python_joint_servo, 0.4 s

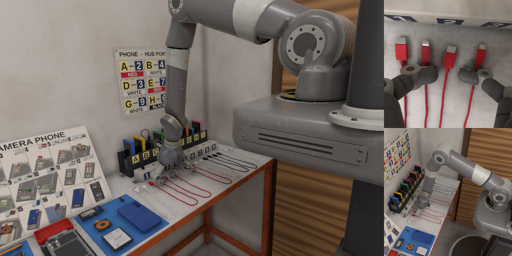R joints 2 63 -2 105 -5 -4 95, 619 -35 787, 27 -3 -96, 0 -100 3, 27, tips 0 -26 158, 30 125 157, 0 24 160, -30 125 157. Torso joints 901. Base. Camera -108 535 1267, 68 -68 -27, -72 -70 -4
arm.servo_j([0.029, 1.095, -0.031, 1.833, -0.094, -0.074, 1.661])
arm.gripper.move(0.027)
arm.move_thumb(0.000, -0.026, 0.158)
arm.move_index(0.030, 0.125, 0.157)
arm.move_middle(0.000, 0.024, 0.160)
arm.move_ring(-0.030, 0.125, 0.157)
torso.move(0.901)
base.move(0.000, 0.000, 0.000)

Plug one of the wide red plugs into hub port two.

arm.servo_j([0.035, 1.102, -0.027, 1.828, -0.094, -0.077, 1.659])
arm.move_index(0.030, 0.124, 0.156)
base.move(0.000, 0.000, -0.001)
